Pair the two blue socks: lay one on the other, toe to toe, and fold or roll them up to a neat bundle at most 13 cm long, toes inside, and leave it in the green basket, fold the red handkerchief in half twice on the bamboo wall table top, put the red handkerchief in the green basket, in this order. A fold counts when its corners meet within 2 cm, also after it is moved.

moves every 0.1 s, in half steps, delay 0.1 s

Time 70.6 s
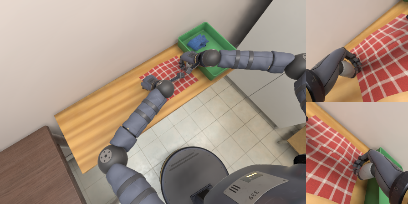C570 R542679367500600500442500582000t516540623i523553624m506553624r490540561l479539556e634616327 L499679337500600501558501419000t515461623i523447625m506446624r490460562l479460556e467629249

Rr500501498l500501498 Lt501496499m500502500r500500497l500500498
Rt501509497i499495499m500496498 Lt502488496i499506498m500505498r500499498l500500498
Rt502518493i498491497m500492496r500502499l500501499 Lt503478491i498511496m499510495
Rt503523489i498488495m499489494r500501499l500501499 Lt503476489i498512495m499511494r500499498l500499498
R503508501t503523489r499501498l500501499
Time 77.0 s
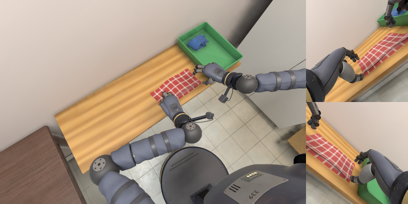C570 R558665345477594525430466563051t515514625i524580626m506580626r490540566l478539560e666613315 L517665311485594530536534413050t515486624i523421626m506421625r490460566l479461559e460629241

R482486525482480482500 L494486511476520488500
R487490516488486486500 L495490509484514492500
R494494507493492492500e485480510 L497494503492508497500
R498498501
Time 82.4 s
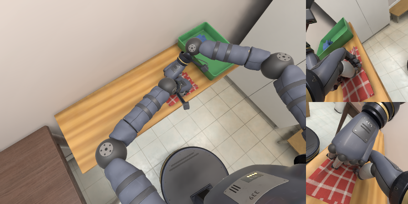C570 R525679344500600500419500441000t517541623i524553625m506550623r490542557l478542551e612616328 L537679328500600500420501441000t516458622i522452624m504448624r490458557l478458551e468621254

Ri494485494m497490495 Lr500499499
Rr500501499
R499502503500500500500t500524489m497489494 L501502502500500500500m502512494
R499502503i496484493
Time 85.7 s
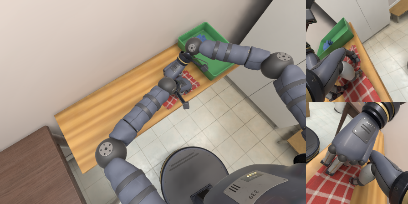C570 R525679344500600500419500441063t515508624i524585625m506586625r490540566l479539559e612616328 L537679328500600501419501441030t515473623i523429625m506426625r490459559l479460553e468620254

R503484501 L498478496l500500503
R504476500 L499470498t500504500i500498500m500501500r500501505l500501505
R502472499 L499468498t500512500i500490500m500492500r500501505
R500480500 L500476500t500516500i500486500m500488500r500501503
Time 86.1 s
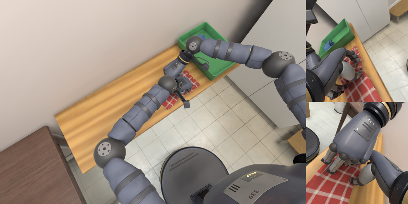C570 R525676344500600500419500441063t515508624i524585625m506586625r490540566l479539559e613614329 L537675328500600500419500441033t515476624i524429625m506427625r490459563l478460557e467618254

L500490500r500500501
hold
hold
R500502496500496500500t500503500i500498500m500498500 L502506499500498500500t500495500i500503500m500501500
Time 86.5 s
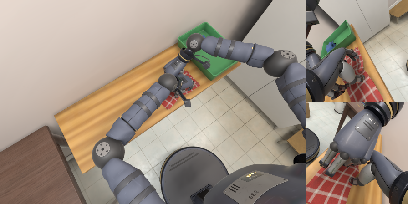C570 R525673344500600500419500441063t515508624i524585625m506586625r490540566l479539559e613613329 L536672328500600500419500441061t515491624i524415625m506415625r490460566l478461559e466617254

R498504490500492500500t500505500 L502510499500496500500t500493500i500506500m500505500
R496508491499492498500t501514499i499494500m500494499r500500498l500500498 L501512497500496500500
R497510493499494498500t500503500i500498500m500498500r500499500l501500500 L499514498500496500500t500496500i500505500m500505500
R498514496t500511499i500493500m500493499r500500498l500500499 L500518500t500498500i500501500m500501500
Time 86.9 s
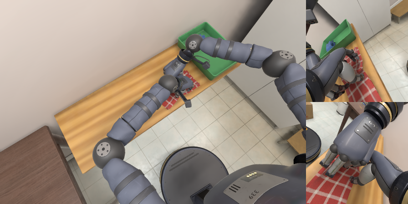C570 R525674343500600500422500437054t515514624i524582625m506583625r490540566l479539559e612614329 L537674328500600500421500439051t515486624i524420625m506419625r490460566l478461559e467618254

R499520498t499495501i500501500m500500501r500500501l500500501 L500522500t500490499i499505500m500504499r500500499l501500499
R500524500i500501500 L502524499t500498500i500502500m500501500r500500501l501500500
R500522500 L500524500t500490499i499506500m500506499r500500498l500500499
R500514500i500501500m500501500 L500514500t500504501i500499501m500500501r500500501l500500501
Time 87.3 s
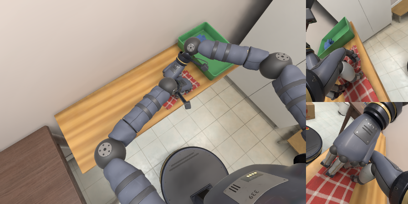C570 R525678342500600500423500436050t515515624i524580625m506580626r490540566l479539559e610616328 L537678328500600500421500438041t515479624i523424625m506422624r490460565l479461559e467620253

Lt499505501
Rt501499500m500502500 Lt500507501i501497500r500500501
Rm500503500 Lt500507501i501497500
Lt500507501
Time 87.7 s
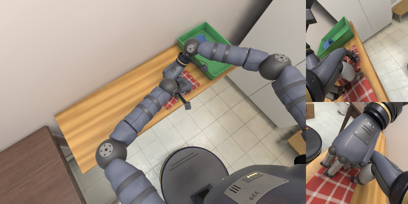C570 R524679342500600500423500437052t515513625i524581625m506580625r490540566l479539559e610617328 L537679328500600500422500438041t515480624i524424626m506423625r490460566l479461560e468621253

Rt501498500 Lt500507500i500499500
Rm500502501 Lt500507500m501499500
hold
Rt501498500 Li500501500
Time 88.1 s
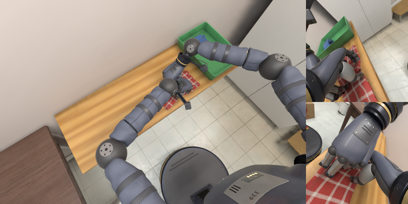C570 R524679342500600500423500437053t515513624i524581625m506581625r490540566l479539559e610617328 L537679328500600500422500438046t515484624i524422625m506423625r490460566l479461560e468621254

Rm500503501 Lm500499501
L497506497
L495498498i499501500
L496490500t501502501i499500500m500499500
L496490500t501498500i500501500m500501499
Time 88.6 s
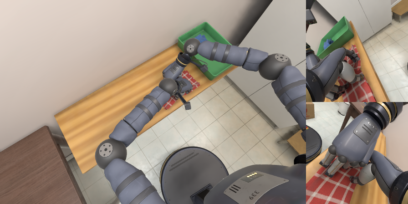C570 R524679342500600500423500437054t515512624i524581625m506581625r490540566l479539559e610617328 L537679328500600500421500438050t515487624i524423625m506422626r490460566l479461560e467621253

L497498499t501492500i500503500m500504499r500500499l500500499
Rt500499500 L498506501t500496500i500499500m500501500r500499500l501500500
L500512500m500499500r500500501e501498502
Rm500503502 L500512500i500498500r500500501
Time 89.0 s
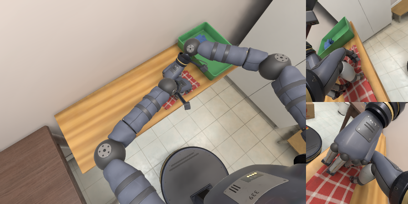C570 R524679342500600500423500436054t515512624i524581625m506581625r490540566l479539559e610617328 L536678327500600500421500438043t516483625i523425625m506425625r490460566l479461559e467620253

L499510503
Rt499499500
Rm500504501 L498510501
Rt500501500 Lm500499501
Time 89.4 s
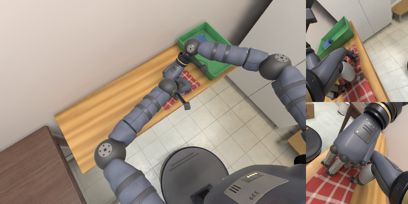C570 R524679342500600500423499437055t515512624i524581625m506581625r490540566l479539559e610617328 L536679327500600500422500438046t516484625i523423625m506423625r490460567l479461560e467620253

R503510501501498497500
hold
Lt499500499
Rt500506500i500494500m500495501 Lt499494500i500506500m500505500
Rt500512500i500488500m500488500 Lt499488500i500512500m500512500
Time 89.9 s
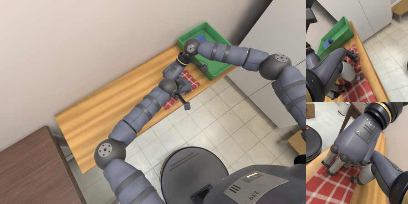C570 R524679342500600500423500436054t515512624i524581625m506581625r490540566l479539559e610617328 L536679327500600500421500438046t515484624i523423625m506423625r490460567l479461560e467620253

Rt500512500i500488500 Li500512500m500512500
Rt500511500i500488500m500488500 Lt500488500i500513500m500512500
Rt500510500i500488500m500488500 Lt501488500i500506500m500505500
Rt500510500i500495500m500489500 Lt501495500i500506500m500505500
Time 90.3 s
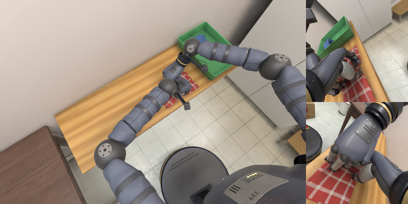C570 R524679342500600500423500436028t515524625i524566626m506567625r490540566l479539559e610617328 L536679327500600500422500438020t514473625i524438626m506438625r490460567l479461560e467620253

Rt500510500i500494500m500495500 Lt501494500m500503500
Rt500505500m500497500 Lt502490497i499506498m500505498r500500499l500500499
Rt500504500i500498500m500499500 Lt503478492i498511496m499510496r500500497l500500498
Rt501515495i499493497m500492497r500500498l500500499 Lt503475490i498512495m499511495l500500497
